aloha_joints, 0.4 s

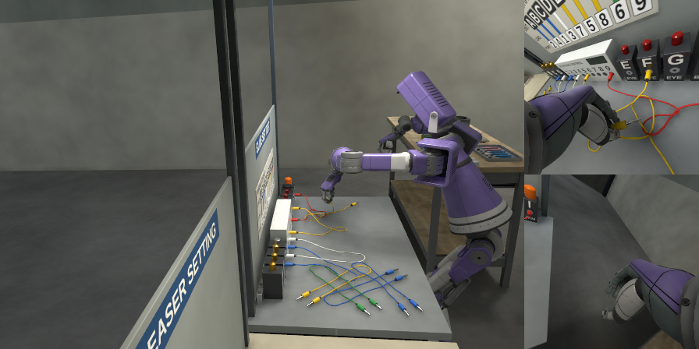R joints 143 86 -113 125 66 -69 53, 458 -351 224, 0 0 -100, 98 -18 0, 26, tips 15 26 124, 24 67 125, 6 67 125, -10 40 66. L joints 116 34 -104 95 70 -97 137, 536 176 114, -2 -15 -99, -26 -95 15, 8, tips 14 -33 124, 24 -56 126, 7 -57 125, -10 -42 56. Torso joints 442. Base. Camera -379 1846 899, 59 -74 -32, -79 -61 -5
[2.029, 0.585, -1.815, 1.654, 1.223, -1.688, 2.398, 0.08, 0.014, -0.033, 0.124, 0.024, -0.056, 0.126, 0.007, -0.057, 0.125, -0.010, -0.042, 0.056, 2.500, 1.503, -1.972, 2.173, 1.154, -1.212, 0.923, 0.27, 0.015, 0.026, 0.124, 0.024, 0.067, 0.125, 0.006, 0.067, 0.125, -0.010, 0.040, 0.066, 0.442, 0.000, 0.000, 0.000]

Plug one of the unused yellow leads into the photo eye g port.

[2.024, 0.745, -1.771, 1.536, 1.373, -1.771, 2.613, 0.00, 0.017, -0.049, 0.119, 0.022, -0.047, 0.123, 0.006, -0.051, 0.122, -0.010, -0.042, 0.056, 2.501, 1.503, -1.971, 2.173, 1.154, -1.213, 0.922, 0.27, 0.015, 0.026, 0.124, 0.024, 0.067, 0.125, 0.006, 0.067, 0.125, -0.010, 0.040, 0.066, 0.442, 0.000, 0.000, 0.000]
